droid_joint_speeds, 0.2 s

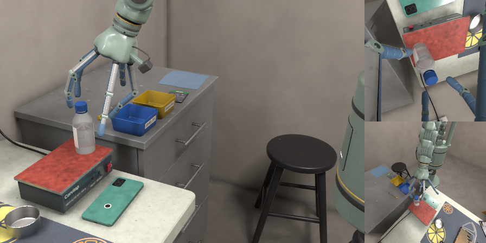R joints -26 20 3 12 -2 15 -1, 693 279 190, 39 17 -90, 83 35 43, 88, tips 0 -50 192, 136 -44 168, 30 41 192, -30 41 192, -139 -45 165. Torso joints 122. Camera 148 977 580, 37 -82 -45, -91 -42 1

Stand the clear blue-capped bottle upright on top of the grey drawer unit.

[-0.01, 0.18, 0.00, -0.13, 0.06, 0.00, -0.04, 0.53, 0.000, 0.012, 0.000, -0.005, 0.003, 0.006, -0.007, -0.007, 0.001, 0.007, -0.007, 0.001, 0.005, 0.003, 0.000, 0.000]
